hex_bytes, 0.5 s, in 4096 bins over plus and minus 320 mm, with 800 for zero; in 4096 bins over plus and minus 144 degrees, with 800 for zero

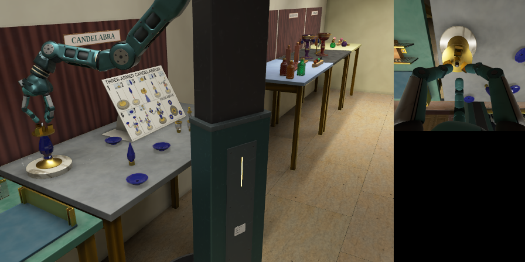R -566 380 1187, 1 100 0, 87 -1 49, 29, tips 0 -23 152, 19 11 152, -19 11 152. Base. Camera 587, -1 35 94, 100 2 0

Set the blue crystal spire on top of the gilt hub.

6ABAD589880380673FAD18007F08028108078027EE8087FF800800800
